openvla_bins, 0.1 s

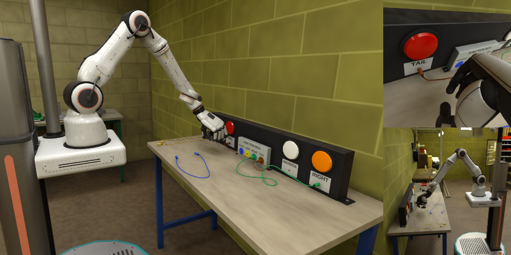R 122 78 1301, 1 87 50, 92 18 -34, 10, tips 24 45 155, 25 89 157, 9 62 105, -14 57 94, -30 55 84. Base. Camera 452, 1 -97 -24

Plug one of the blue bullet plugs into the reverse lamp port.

124 129 125 128 115 126 19 128 128 128 128 128 128 128 128 128 128 128 128 128 128 128 128 128 128
